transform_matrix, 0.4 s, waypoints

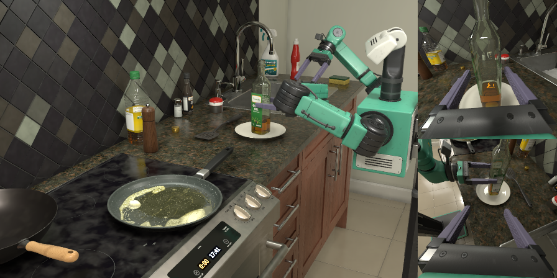R 424 -278 188, 30 68 -67, 91 -40 0, 80. L 518 -95 127, 97 -21 -7, -21 -98 -1, 80. Camera -196 1610 670, 46 -81 -35, -87 -49 -3
right matrix: 0.271 0.914 0.300 0.424 0.608 -0.405 0.683 -0.278 0.747 -0.003 -0.665 0.188; gripper: 0.080
left matrix: 0.072 -0.215 0.974 0.518 -0.021 -0.977 -0.214 -0.095 0.997 -0.005 -0.075 0.127; gripper: 0.080

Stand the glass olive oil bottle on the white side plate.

right matrix: 0.271 0.914 0.301 0.423 0.608 -0.405 0.683 -0.278 0.746 -0.002 -0.666 0.188
left matrix: 0.071 -0.212 0.975 0.464 -0.020 -0.977 -0.211 -0.082 0.997 -0.005 -0.074 0.154
